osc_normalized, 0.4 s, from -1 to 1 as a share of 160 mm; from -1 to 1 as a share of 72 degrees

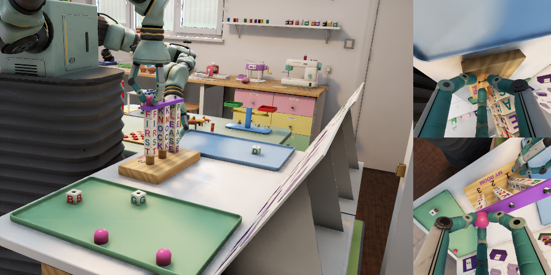R 388 -161 214, 0 0 -100, 95 30 0, 20, tips 0 -18 145, 16 9 146, -15 8 145. L 394 4 53, 11 -60 -79, 98 18 0, 22, tips 0 19 147, 17 -10 146, -16 -9 147. Base. Camera 701 -1089 395, -16 95 -28, 98 18 5

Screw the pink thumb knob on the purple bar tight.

[0.000, -0.006, -0.001, -0.005, 0.002, -0.649, 0.93, 0.000, 0.000, 0.000, 0.000, 0.000, 0.000, 0.000, 0.000, 0.000, 0.000, 0.000, 0.000, 0.000, 0.000, 0.000, 0.66, 0.000, 0.000, 0.000, -0.002, 0.004, 0.007, 0.000, 0.000, 0.000, 0.000, 0.000, 0.000]
